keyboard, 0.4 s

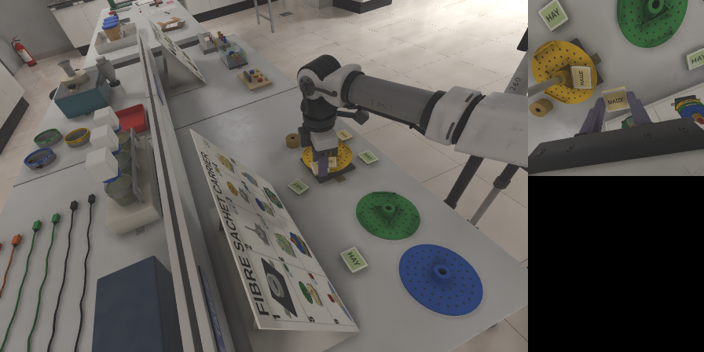R 68 452 473, 0 100 2, 13 2 -99, 40. Base. Camera 563, -11 70 71, 99 16 0

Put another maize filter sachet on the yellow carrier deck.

> a17 f4 w75 e28 x2
